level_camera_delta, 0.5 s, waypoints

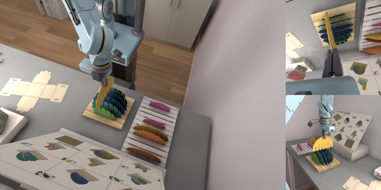R -100 469 364, 0 100 0, 94 0 -33, 1. Camera 1447, 9 82 56, 99 -11 0

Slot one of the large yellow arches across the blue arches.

R501538503500500500499
